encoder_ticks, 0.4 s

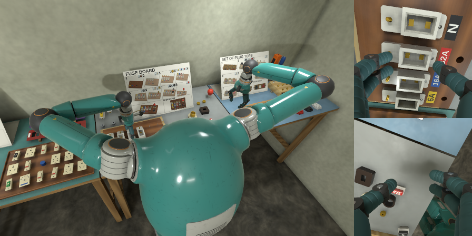R joints 73 115 -70 123 -74 77 3, 304 -446 172, 1 0 -100, -93 -38 -1, 47, tips 0 -33 145, 12 32 147, -12 32 147. L joints 78 65 -71 128 -95 84 -96, 345 173 81, 1 -1 -100, -100 -8 -1, 58, tips 0 38 145, 12 -37 147, -12 -37 147. Torso joints 485. Base. Camera -309 201 856, 63 -28 -72, -35 -93 6
2883,3360,1253,3443,1205,2929,2080,47,0,-33,145,12,32,147,-12,32,147,2933,2786,1235,3502,965,3002,959,58,0,38,145,12,-37,147,-12,-37,147,485,0,0,2048

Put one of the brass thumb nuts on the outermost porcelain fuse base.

2882,3360,1253,3443,1205,2929,2080,48,0,-32,145,12,32,147,-12,32,147,2943,2790,1268,3444,997,3031,1368,63,0,41,145,12,-39,147,-12,-39,147,485,0,0,2048
